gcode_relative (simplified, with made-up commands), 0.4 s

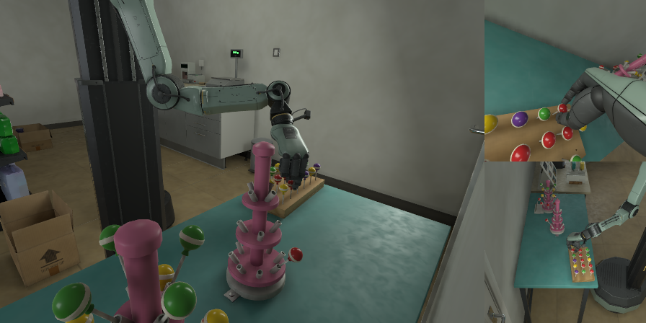R 473 330 87, 0 1 -100, 92 -38 0, 11, tips 19 33 149, 21 74 151, 8 53 90, -14 48 79. Base. Camera 993 -219 418, -77 54 -35, 57 82 3

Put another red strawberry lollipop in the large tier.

G91 G1 X8.2 Y-4.7 Z36.5 A0.6 B1.4 C0.0 S0.0
M100 (thumb) 0.6 7.6 -2.6
M100 (index) 1.6 -7.1 -3.5
M100 (middle) 0.1 0.0 -5.9
M100 (ring) 0.0 0.1 -5.0
